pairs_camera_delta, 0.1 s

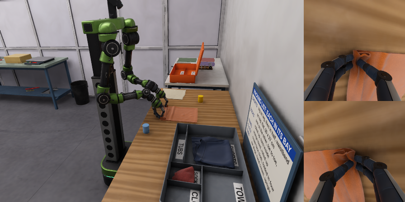R 73 128 1671, 27 89 36, -92 13 37, 2, tips 0 -10 147, 12 8 147, -12 9 148. L 111 46 1841, 27 89 36, 95 -18 -26, 8, tips 0 15 147, 12 -10 148, -12 -10 148. Base. Camera 849, -5 -90 -42

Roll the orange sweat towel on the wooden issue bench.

R: position x=+2 y=+2 z=+0 rotation rx=-0.1 ry=+0.3 rz=-0.6 grip=-2 thumb thumb_x=+0 thumb_y=+0 thumb_z=-1 index index_x=+0 index_y=-7 index_z=-1 middle middle_x=+0 middle_y=-7 middle_z=-1 | L: position x=+2 y=+1 z=+1 rotation rx=+0.0 ry=+0.3 rz=-0.6 grip=-8 thumb thumb_x=+0 thumb_y=-3 thumb_z=-1 index index_x=+0 index_y=+8 index_z=-1 middle middle_x=+0 middle_y=+1 middle_z=-1 | base forward=+0 left=+0 turn_left=+0.0
